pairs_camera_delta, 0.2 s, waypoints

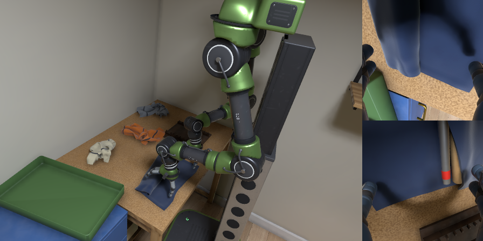R 17 211 1334, -43 65 62, -75 -64 14, 124, tips 0 -71 146, 12 70 147, -12 70 147. L -103 304 1152, -43 66 62, 75 64 -15, 124, tips 0 71 146, 12 -70 146, -12 -70 146. Base. Camera 939, 13 -84 -52

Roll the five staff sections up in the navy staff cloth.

R: position x=-11 y=-5 z=+3 rotation rx=-0.3 ry=+0.2 rz=-0.3 grip=+1 thumb thumb_x=+0 thumb_y=-1 thumb_z=+0 index index_x=+0 index_y=+0 index_z=+0 middle middle_x=+0 middle_y=-1 middle_z=+0 | L: position x=+0 y=+0 z=+0 grip=+1 thumb thumb_x=+0 thumb_y=+0 thumb_z=+0 index index_x=+0 index_y=+0 index_z=+0 middle middle_x=+0 middle_y=+0 middle_z=+0 | base forward=+0 left=+0 turn_left=+0.0
